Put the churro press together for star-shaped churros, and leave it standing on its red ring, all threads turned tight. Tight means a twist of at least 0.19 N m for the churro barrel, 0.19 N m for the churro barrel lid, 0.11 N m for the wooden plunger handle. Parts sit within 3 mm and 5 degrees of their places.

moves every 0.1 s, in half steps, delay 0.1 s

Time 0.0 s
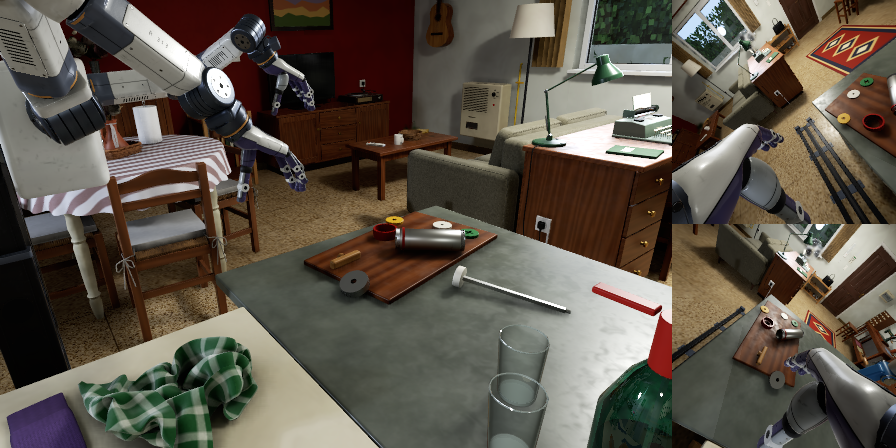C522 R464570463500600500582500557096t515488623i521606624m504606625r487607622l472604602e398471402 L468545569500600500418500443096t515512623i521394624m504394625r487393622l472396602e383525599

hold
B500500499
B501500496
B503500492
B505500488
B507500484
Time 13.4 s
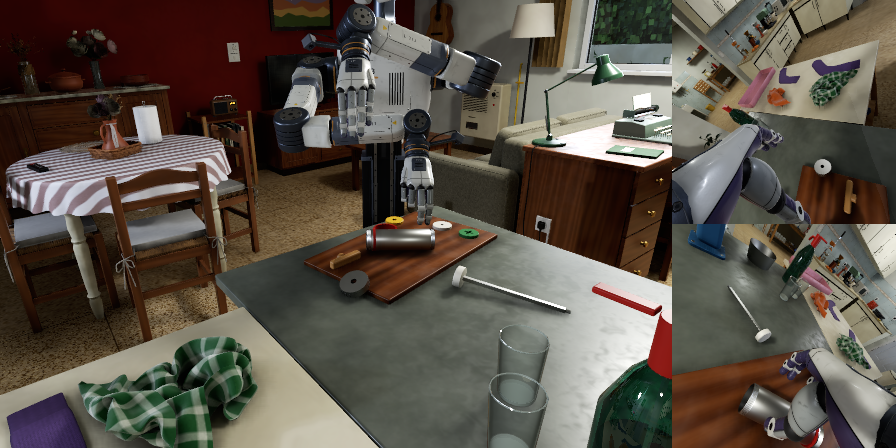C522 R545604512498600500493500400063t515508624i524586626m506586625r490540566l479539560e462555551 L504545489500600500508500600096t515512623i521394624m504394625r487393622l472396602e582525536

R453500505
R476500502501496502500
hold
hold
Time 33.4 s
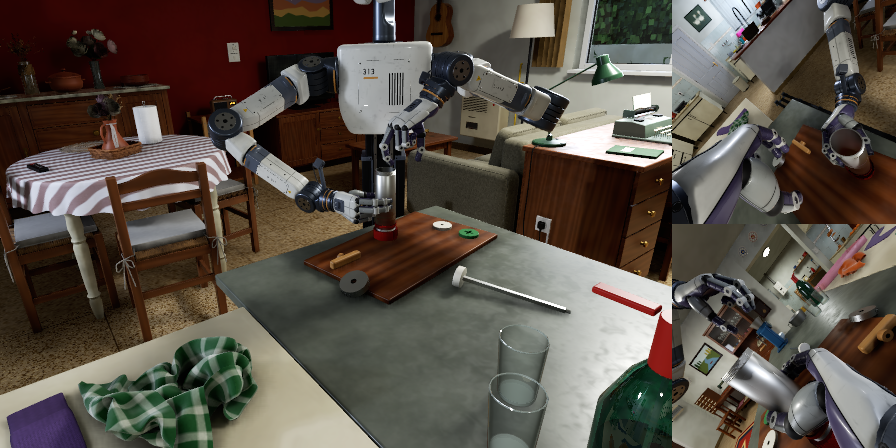C522 R528603535600502509509499400046t516516624i524578625m507577625r490543556l478542551e417560583 L537568512500600500597500526056t515489625i524418625m506418626r490460566l479460559e631548547

R500500500
hold
hold
hold
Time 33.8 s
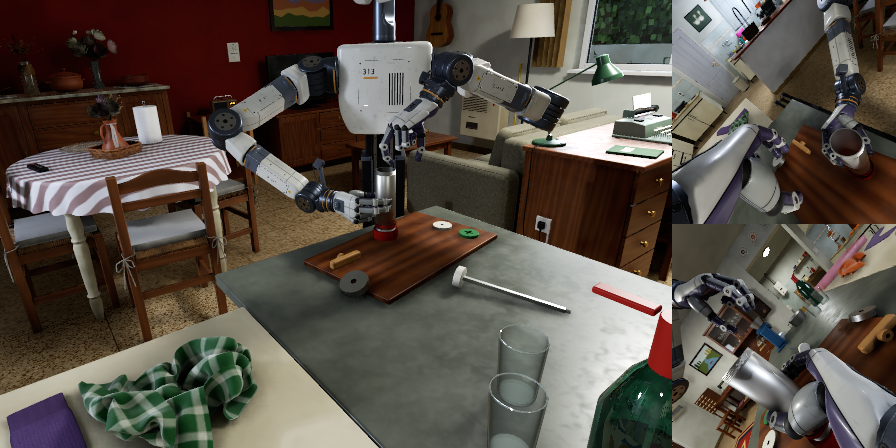C522 R528603535600502509509499400046t516516624i524578625m507577625r490543556l478542551e417560583 L537568512500600500597500526056t515489625i524418625m506418626r490460566l479460559e631548547

hold
hold
Rt501528493i499486497m499486496 L498500504500486500500t500506500i500494500m500494500
Rt500510499i500495500m500495499 L496500508500472500500t500507500i500493500m500493500
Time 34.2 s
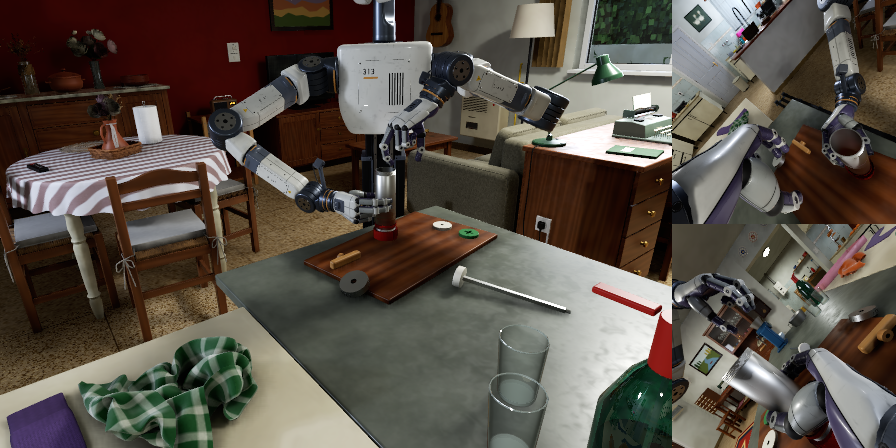C522 R528603535600502509509499400046t516516624i524578625m507577625r490543556l478542551e417560583 L537568512500600500597500526056t515489625i524418625m506418626r490460566l479460559e631548547

Rt500499500i500501500m500501500 L496498517500456500500
R498500501498500501500t500497500i500503500m500503500 L494496521500442500500
R498504501498500510500t500496500i500505500m500505500 L492496525500434500500
R497508503498500520500t500484499i500516499m500516499r500498504l500499504 L490496526500434500500
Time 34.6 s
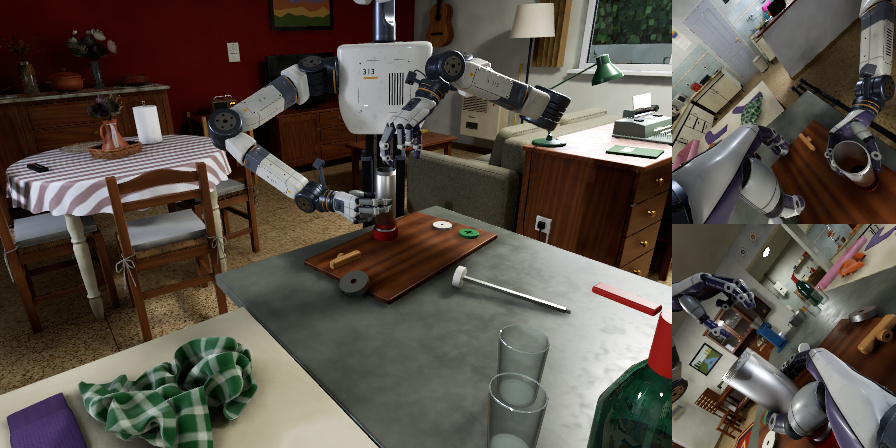C522 R528603535600503509509499400052t516513624i524580625m507580625r490543556l478542551e416560583 L536568515500600500581500559069t515496625i524411626m506411626r490460566l479460559e631548547

R497512500499502530500t499487500i500514500m500513500r500499504l500499503 L491496523500442500500
R499514498496502537500t499492500i500507500m500507500r500498507l501498506 L489496522500450500500
R498516501496500539500l501499502e491486505 L492496519500454500500
R503520503497498541500t500501500i500497500r500500504l501498503e503456469 L492498519500454500500
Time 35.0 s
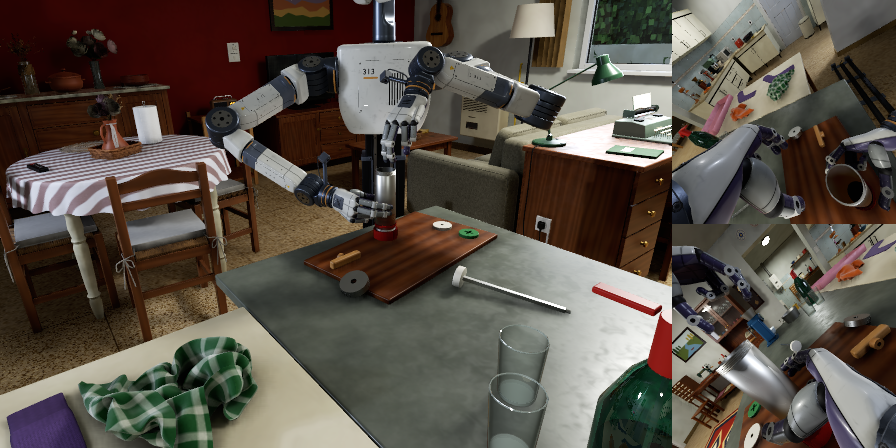C522 R527607535596526507508499400077t515501624i524593625m507593625r490541561l478540555e414558586 L534567520499600500551500586070t515496625i524411626m506411626r490460566l479460559e625547544

R504530502497498541500t500501500r500500502l501499503e519434438 L492498519502454499500
R503538500497500544500r500500502e535424422 L492498519502452499500e454472478
R502550499497502544500r500500502e548428419 L491498523502446499500e450444474
R500554500497500541500l500500501e557444427 L489498527500438500500e442428473
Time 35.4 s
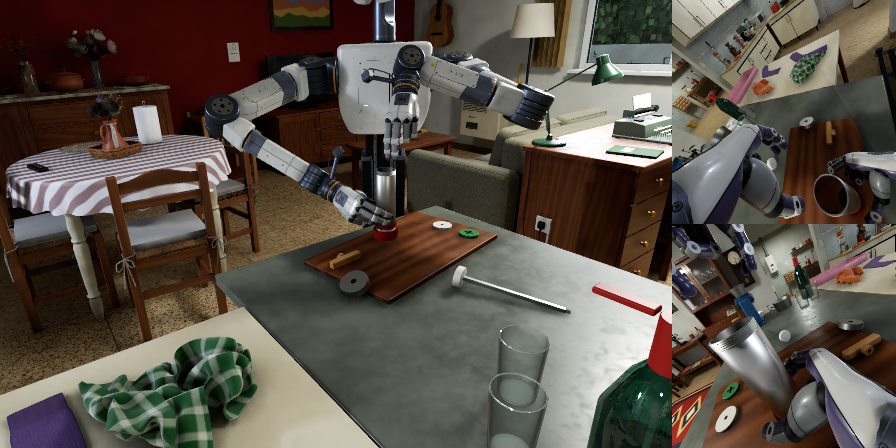C522 R528613535587549507509499400075t515502624i524591625m507592625r490540564l479539558e417547575 L533567524499600500522500597070t515496625i524411626m506411626r490460566l479460559e618544540

R497548500497500528500r500500501 L489502530500432500500e433424478
R499532498499500514500t500505500i500495500m500495500e518494480 L487504529502432499500e432412483
R500516500e511502491 L489506527502432499500e431400492
R500504500t500505500i500495500m500495500 L491508523502434499500e433404501
